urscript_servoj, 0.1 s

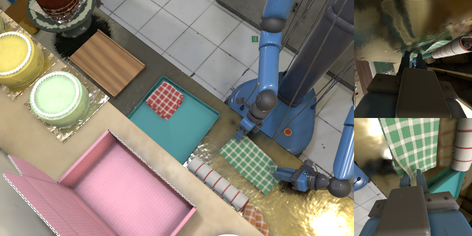R joints -35 0 91 -18 -68 -49, 479 -15 849, 49 -2 -87, 87 -3 49, 20. L joints 23 7 72 53 -86 45, 491 198 848, 27 -75 -60, 90 -3 44, 20. Torso joints 776. Base. Camera 863 78 2078, -20 -26 -94, -69 73 -5
servoj([-0.6128, -0.0006, 1.5845, -0.3226, -1.1824, -0.8593]) # right
rq_move(200) # right
servoj([0.4055, 0.1169, 1.2488, 0.9277, -1.4989, 0.7823]) # left
rq_move(200) # left
set_torso([0.776])
set_base([0.000, 0.000, 0.0000])

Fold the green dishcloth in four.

servoj([-0.6284, -0.0220, 1.6329, -0.3258, -1.2124, -0.8525]) # right
servoj([0.4401, 0.1045, 1.2803, 0.9216, -1.5374, 0.7768]) # left
